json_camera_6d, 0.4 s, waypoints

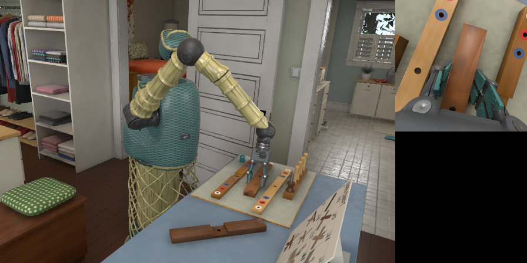R 265 224 1403, -18 98 1, -90 -17 40, 50. Base. Camera 669, 5 -95 -31
{"arm": {"position": [0.265, 0.224, 1.403], "rotation": [-0.391, -0.059, -0.918, -0.902, -0.170, 0.396], "gripper": 0.050}, "base": [0.000, 0.000, 0.000]}

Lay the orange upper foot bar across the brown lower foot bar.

{"arm": {"position": [0.260, 0.208, 1.383], "rotation": [-0.380, -0.058, -0.923, -0.907, -0.171, 0.385], "gripper": 0.040}, "base": [0.000, 0.000, 0.000]}
